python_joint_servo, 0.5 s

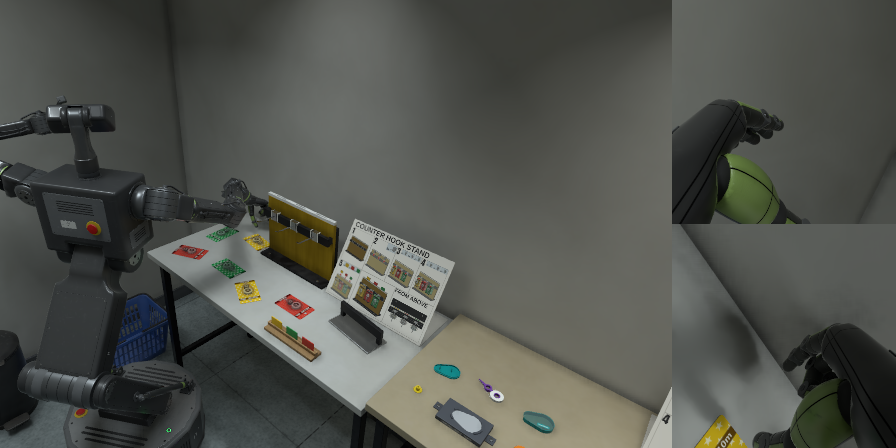R joints 59 25 -59 55 15 -81 47, 638 -340 818, -19 -37 -91, 89 -46 0, 43, tips 15 7 125, 15 86 126, 6 43 74, -10 40 66, -22 39 60. L joints 13 107 23 140 53 -77 132, 427 331 1272, 83 -22 -51, -43 -83 -35, 96, tips 15 12 123, 21 -106 124, 4 -106 125, -13 -107 122, -28 -104 102. Torso joints 409. Base. Camera -1150 -951 1829, 87 13 -47, 18 -98 5
right.servo_j([1.037, 0.429, -1.021, 0.966, 0.255, -1.418, 0.823])
right.gripper.move(0.043)
right.move_thumb(0.015, 0.007, 0.125)
right.move_index(0.015, 0.086, 0.126)
right.move_middle(0.006, 0.043, 0.074)
right.move_ring(-0.010, 0.040, 0.066)
right.move_little(-0.022, 0.039, 0.060)
left.servo_j([0.236, 1.868, 0.397, 2.451, 0.924, -1.335, 2.305])
left.gripper.move(0.096)
left.move_thumb(0.015, 0.012, 0.123)
left.move_index(0.021, -0.106, 0.124)
left.move_middle(0.004, -0.106, 0.125)
left.move_ring(-0.013, -0.107, 0.122)
left.move_little(-0.028, -0.104, 0.102)
torso.move(0.409)
base.move(0.000, 0.000, 0.000)

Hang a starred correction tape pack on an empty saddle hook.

right.servo_j([0.902, 0.537, -0.972, 1.318, 0.216, -1.744, 1.054])
right.gripper.move(0.042)
right.move_middle(0.006, 0.043, 0.075)
right.move_ring(-0.010, 0.040, 0.067)
right.move_little(-0.021, 0.039, 0.060)
left.servo_j([0.234, 1.869, 0.397, 2.450, 0.923, -1.334, 2.306])
